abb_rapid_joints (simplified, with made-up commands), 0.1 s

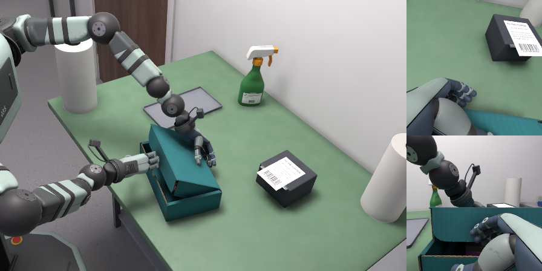R joints 92 45 50 118 -24 26 -44, 498 -18 105, 13 82 -56, 97 3 26, 49, tips 12 8 104, 17 70 105, 3 68 105, -11 73 102. L joints 109 -1 27 65 10 -7 74, 688 3 80, 28 -80 -53, -56 -59 59, 70, tips 13 2 105, 18 -81 105, 3 -81 105, -10 -81 102. Torso joints 825. Base. Camera 596 -931 1017, 6 75 -66, 99 1 10
T_ROB_R: MoveAbsJ [91.9,45.1,50.4,117.9,-23.8,25.9,-44.3], v10, fine, tool0;
T_ROB_R: g_MoveTo 48.7;
T_ROB_R: Set_thumb [12.4,7.9,104.1];
T_ROB_R: Set_index [17.3,70.2,105.0];
T_ROB_R: Set_middle [3.4,68.1,104.8];
T_ROB_R: Set_ring [-10.8,72.7,102.4];
T_ROB_L: MoveAbsJ [108.7,-0.8,27.0,65.4,9.5,-7.4,73.7], v10, fine, tool0;
T_ROB_L: g_MoveTo 70.3;
T_ROB_L: Set_thumb [13.0,2.3,104.7];
T_ROB_L: Set_index [17.8,-80.6,105.2];
T_ROB_L: Set_middle [3.4,-80.6,105.2];
T_ROB_L: Set_ring [-10.5,-81.1,102.2];
Set_torso [824.6];
Set_base [0.0,0.0,0.0];

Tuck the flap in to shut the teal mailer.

T_ROB_R: MoveAbsJ [93.0,43.4,51.2,114.9,-21.7,24.7,-41.1], v150, fine, tool0;
T_ROB_R: g_MoveTo 50.5;
T_ROB_R: Set_thumb [12.5,8.0,104.1];
T_ROB_R: Set_index [18.1,70.9,105.8];
T_ROB_R: Set_middle [2.4,72.1,105.8];
T_ROB_R: Set_ring [-10.8,73.4,102.3];
T_ROB_L: MoveAbsJ [108.5,-0.9,27.0,64.6,9.7,-8.4,73.8], v40, fine, tool0;
T_ROB_L: g_MoveTo 70.1;
T_ROB_L: Set_thumb [12.3,1.5,104.5];
T_ROB_L: Set_index [17.8,-80.4,104.9];
T_ROB_L: Set_middle [3.4,-80.8,105.2];
T_ROB_L: Set_ring [-10.3,-81.1,102.2];
Set_base [0.0,-0.1,0.0];
